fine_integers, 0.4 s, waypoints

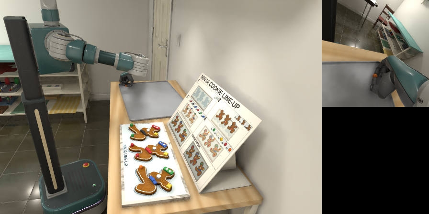R 452 62 1, -1 0 -100, -61 79 1, 3, tips 17 32 106, 18 57 108, 6 43 74, -10 40 66, -21 39 60. Base. Camera -67 -1187 554, 48 74 -46, 85 -52 5
45165,6207,68,10065,-29678,-103,290,1740,3210,10634,1847,5694,10769,629,4308,7366,-980,4041,6598,-2136,3914,5956,0,0,0

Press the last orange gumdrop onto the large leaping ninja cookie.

45168,6205,42,10061,-29676,-102,0,1839,3567,10407,1950,5297,10651,634,4317,6840,-974,4032,6076,-2086,3915,5438,3,-3,1
